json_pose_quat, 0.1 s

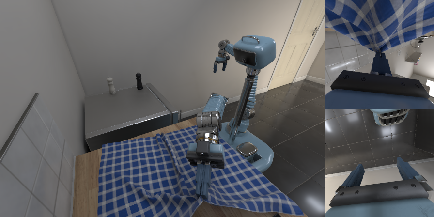R 424 -202 931, 0 0 -100, 0 100 0, 94. L -439 654 1037, -73 65 -21, -68 -67 28, 2. Camera -575 806 1405, 77 -33 -55, -41 -91 -4
{"right": {"position": [0.424, -0.202, 0.931], "rotation": [0.000, -0.001, -1.000, 0.000], "gripper": 0.094}, "left": {"position": [-0.439, 0.654, 1.037], "rotation": [0.136, -0.678, 0.381, 0.614], "gripper": 0.002}}

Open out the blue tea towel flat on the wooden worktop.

{"right": {"rotation": [0.001, -0.001, -1.000, 0.000]}, "left": {"position": [-0.390, 0.650, 1.062], "rotation": [0.157, -0.687, 0.394, 0.591], "gripper": 0.005}}
